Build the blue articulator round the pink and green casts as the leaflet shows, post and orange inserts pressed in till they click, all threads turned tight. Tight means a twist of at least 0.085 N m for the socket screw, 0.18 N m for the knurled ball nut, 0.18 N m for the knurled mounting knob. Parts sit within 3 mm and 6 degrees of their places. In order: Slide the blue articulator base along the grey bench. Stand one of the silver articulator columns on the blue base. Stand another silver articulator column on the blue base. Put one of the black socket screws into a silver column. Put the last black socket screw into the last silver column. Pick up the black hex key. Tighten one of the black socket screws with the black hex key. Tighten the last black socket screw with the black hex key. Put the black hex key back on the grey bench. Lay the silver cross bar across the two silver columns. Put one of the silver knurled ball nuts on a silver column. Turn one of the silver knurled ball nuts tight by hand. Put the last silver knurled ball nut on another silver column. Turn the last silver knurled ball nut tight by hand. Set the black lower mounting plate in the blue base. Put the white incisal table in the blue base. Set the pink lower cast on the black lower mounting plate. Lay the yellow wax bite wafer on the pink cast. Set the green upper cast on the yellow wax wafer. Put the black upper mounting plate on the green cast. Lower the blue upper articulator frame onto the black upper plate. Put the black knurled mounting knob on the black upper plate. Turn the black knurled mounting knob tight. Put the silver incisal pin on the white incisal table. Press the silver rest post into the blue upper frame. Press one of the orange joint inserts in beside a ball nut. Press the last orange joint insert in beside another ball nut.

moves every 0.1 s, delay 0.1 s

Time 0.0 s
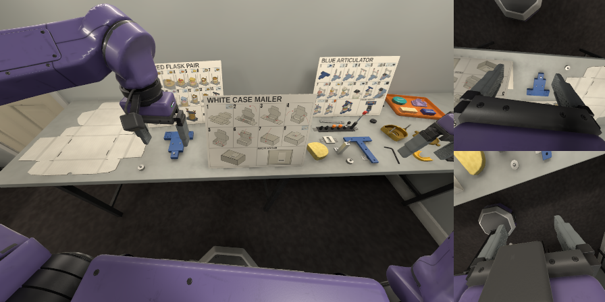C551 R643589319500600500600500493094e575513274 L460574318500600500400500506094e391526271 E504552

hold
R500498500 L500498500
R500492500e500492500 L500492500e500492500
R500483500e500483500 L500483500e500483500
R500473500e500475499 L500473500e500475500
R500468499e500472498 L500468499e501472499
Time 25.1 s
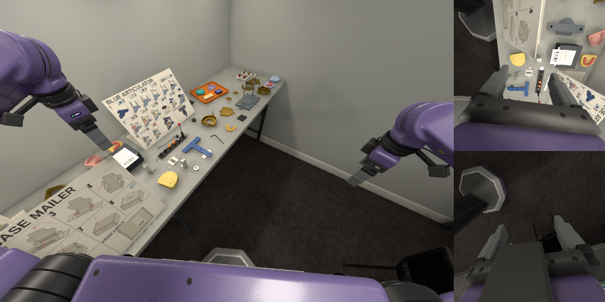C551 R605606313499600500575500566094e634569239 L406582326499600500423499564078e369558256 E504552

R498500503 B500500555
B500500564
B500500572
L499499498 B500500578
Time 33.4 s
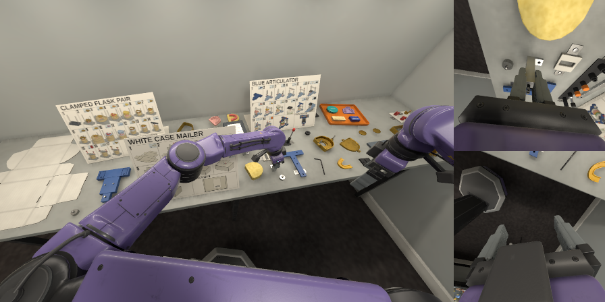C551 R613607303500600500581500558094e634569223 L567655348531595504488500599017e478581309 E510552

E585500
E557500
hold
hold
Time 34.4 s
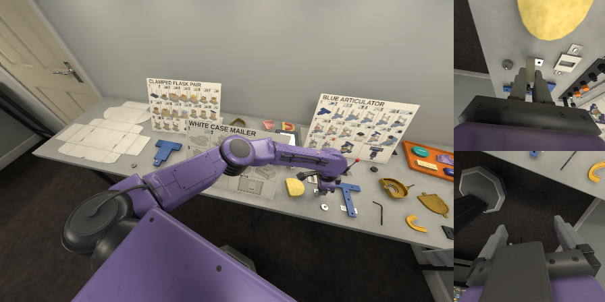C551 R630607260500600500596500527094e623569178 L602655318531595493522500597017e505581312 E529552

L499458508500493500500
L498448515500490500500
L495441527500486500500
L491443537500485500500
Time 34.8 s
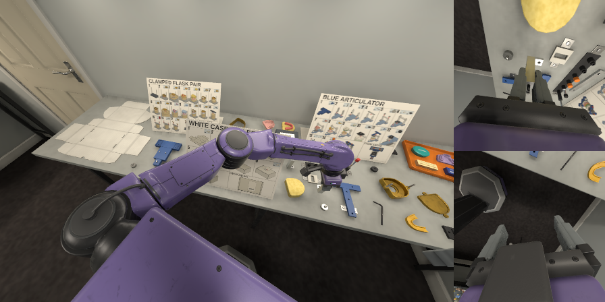C551 R630606260499600500596500527094e623569178 L602641322531595496514499599017e502572316 E529552

L485450547500483500500e486475514
L480457553499482500500e483480515
L473465556499480500500e478482518
L467471558500479500500e474481519
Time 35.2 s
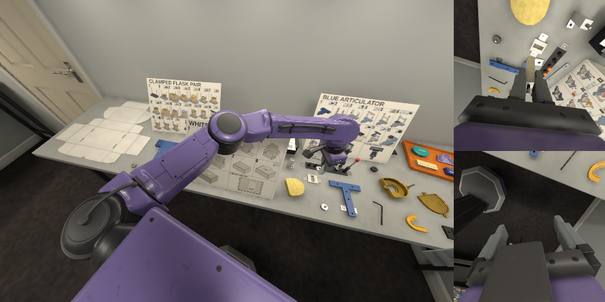C551 R630606260500600500596500527094e623569179 L598626335532595501497500600017e498565319 E529552

L462476557500478500500e470484521
L458479556500477500500
L455483553500476500500
L453486551500476500500
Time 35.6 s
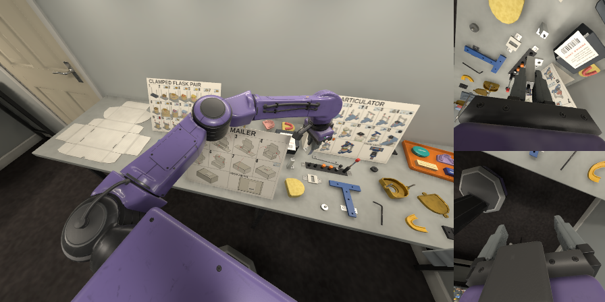C551 R630607260500600500596500527094e623569178 L584616356530595510468500595017e486558327 E529552

L452488548500476500500e466487515
L451490545500476501500e469490513
L451492542500476501500
L450493540500476501500
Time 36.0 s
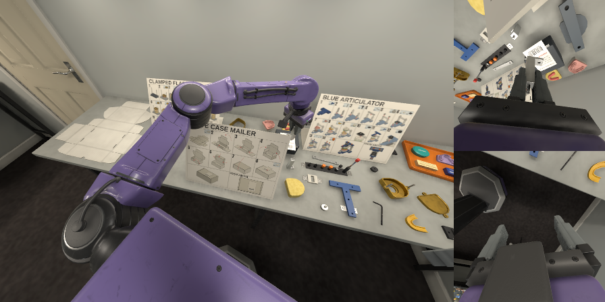C551 R630607260499600500596500527094e623569178 L568612372526595518443500582017e474554332 E529552

L449494538500476500500
L448494536500476500500e469490506
L448495533500476500500e470491505
L448496531500476500500e472494505
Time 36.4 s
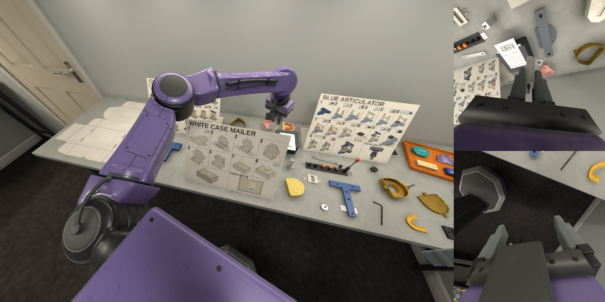C551 R630607260499600500596500527094e623569178 L553610384521595524425500566017e466551334 E529552

L447497530500476500500
L446498529500476500500
L446498527500476500500
L446498525499476500500e475495500
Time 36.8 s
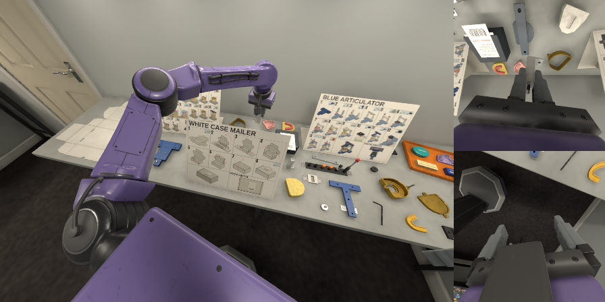C551 R630606260500600500596500527094e623569178 L533609395513595530408500539017e454547335 E529552

L445499523499476501500e475498500
L444500522500476501500
L444500521500476501500
L443500519500476500500
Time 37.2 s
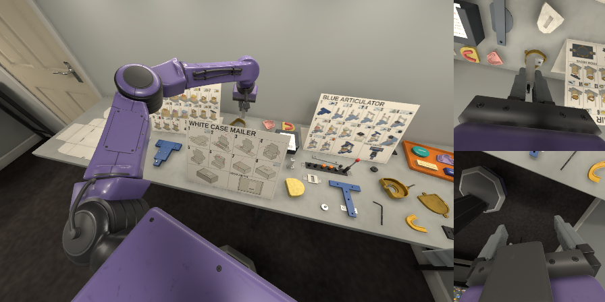C551 R630606260500600500596500527094e623569178 L515609403504595531401500512017e445546334 E529552

L442500517500476500500e475498497
L441501515500476500500e474500497
L441502514500476500500e475501497
L440502513500476500500e477501497
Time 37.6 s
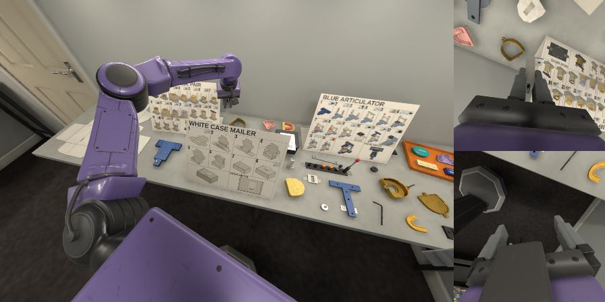C551 R630606260499600500596500527094e623569178 L495609409495595531401501484017e437546333 E529552

L439503511500476500500e476500495
L437504509500476501500e476502495
L436504507500476501500
L435505505500476501500
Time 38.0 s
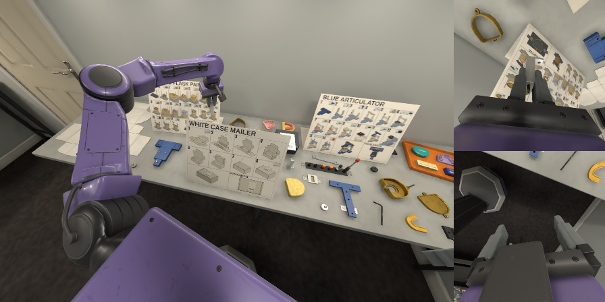C551 R630607260500600500596500527094e623569178 L474611412487595529410501457017e428547332 E529552

L433506503500476500500
L432508501500475500500e473506491
L431510498500476500500e471509490
L430512494500476500500e470511490
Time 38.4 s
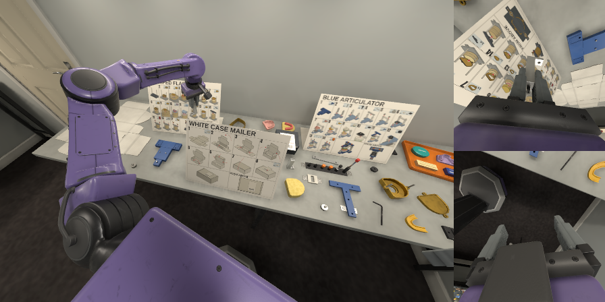C551 R630607260500600500596500527094e623569178 L455613413480595524423501436017e422547329 E529552

L430514490500477500500e468511487
L431517487500478500500e468513486
L433522483499479501500
L437527479499480501500
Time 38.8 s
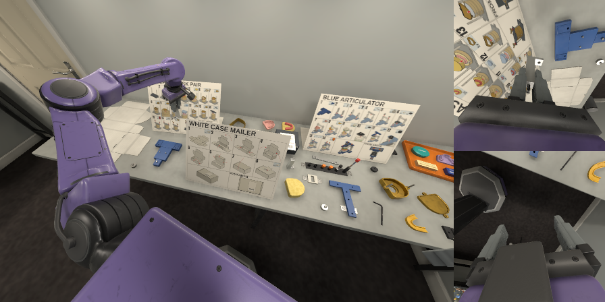C551 R630606260500600500596500527094e623569178 L428618410474595518446501416017e408552324 E529552

L443534476500481501500
L450541474500483500500
L462549476500485500500
L474552480500487500500e488521494
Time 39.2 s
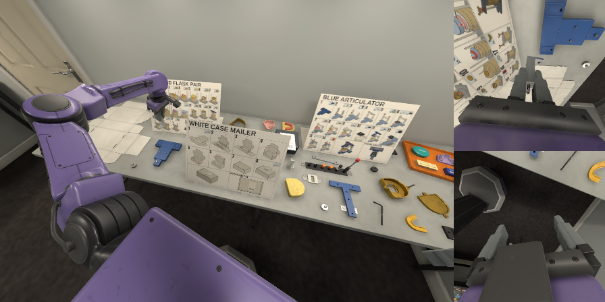C551 R630606260500600500596500527094e623569178 L409630402471595511466501406017e399559318 E529552

L486547487500490500500
L494537494500494500500
L498521498
L500510499
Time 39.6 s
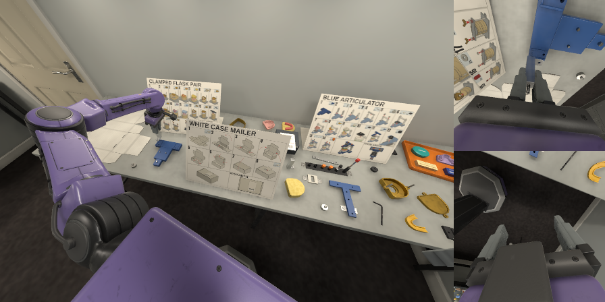C551 R630606260500600500596500527094e624569178 L404644398470595508476500403017e398563318 E529552

hold
hold
L500499500
hold
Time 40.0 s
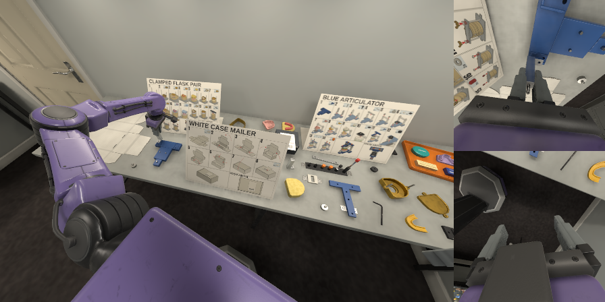C551 R630607260500600500596500527094e623569178 L404647398470595508477500403017e399563319 E529552

hold
hold
L500499500
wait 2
L499500496
L499500493
L499501491500499500500
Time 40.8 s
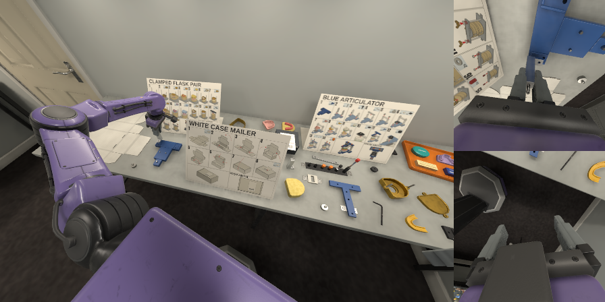C551 R630607260500600500596500527094e623569178 L404647397470595508476500403017e398563318 E529552

L499502492
L499502494
L499502497
hold
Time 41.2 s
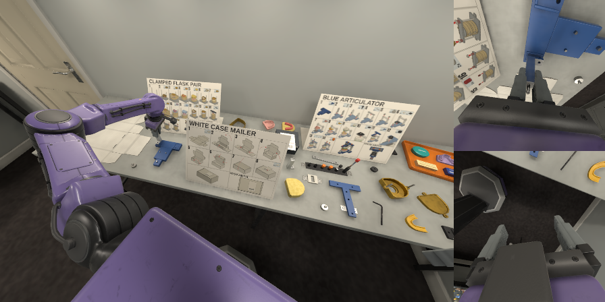C551 R630607260500600500596500527094e623569178 L403647395470595507477500403017e396564316 E529552

hold
hold
L500501500
L500503500
L500505500
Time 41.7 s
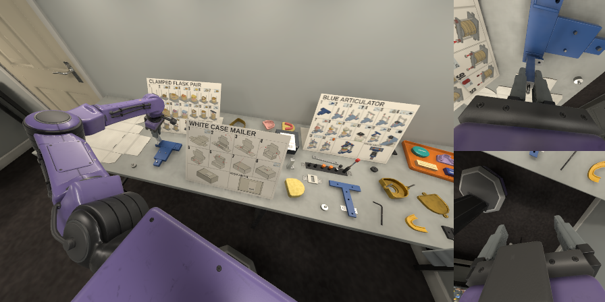C551 R630607260500600500596500527094e623569178 L403648395470595507477500403017e396564317 E529552

L500507500
L500507501
hold
hold
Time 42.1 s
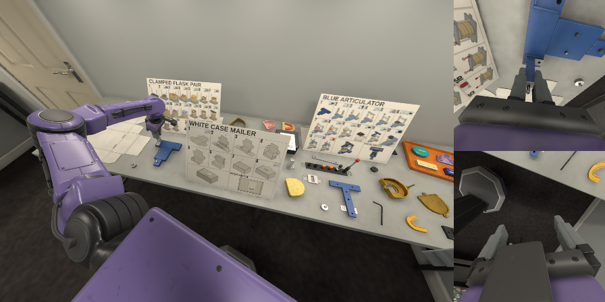C551 R630607260500600500596500527094e623569179 L403650395470595507477500403017e398564318 E529552

hold
hold
L500502500500500500510
hold
hold
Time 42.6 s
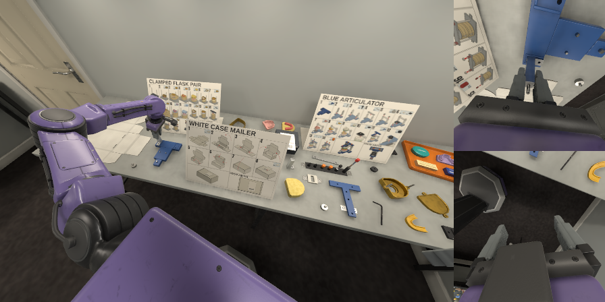C551 R630607260500600500596500527094e623569179 L403650395469595507477500403027e398564318 E529552

hold
hold
hold
hold
hold
